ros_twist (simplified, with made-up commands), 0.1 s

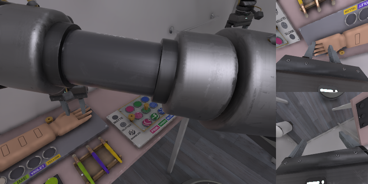R 505 -279 229, 0 0 -100, 0 100 0, 110. L 481 503 99, -1 0 -100, 28 96 0, 43. Base. Camera 20 497 521, 69 -37 -63, -45 -89 2

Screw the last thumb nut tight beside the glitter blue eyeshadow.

right_twist: {linear: {x: 0.000, y: 0.000, z: 0.000}, angular: {x: 0.00, y: 0.00, z: 0.00}}
right_gripper: {position: 0.110}
left_twist: {linear: {x: 0.117, y: 0.156, z: -0.001}, angular: {x: 0.00, y: 0.02, z: 1.47}}
left_gripper: {position: 0.043}
cmd_vel: {linear: {x: 0.000, y: 0.000}, angular: {z: 0.00}}
